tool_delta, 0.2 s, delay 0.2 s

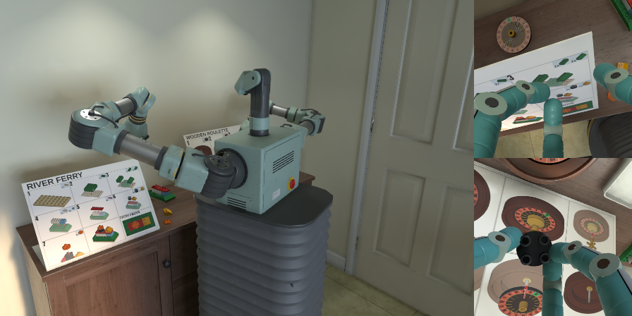R 25 528 1756, -37 93 2, -75 -29 -59, 17, tips 0 -39 146, 5 2 146, -5 2 146. L -406 402 1299, -35 87 36, 61 -8 79, 31, tips 0 48 147, 10 -6 146, -9 -5 147. Base. Camera 728, 0 32 95, 100 -1 0

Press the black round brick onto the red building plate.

R485584519512496417519t500529489i466482467m535481466 L500500500500500500499t500500500i500500500m500500500 B500500500
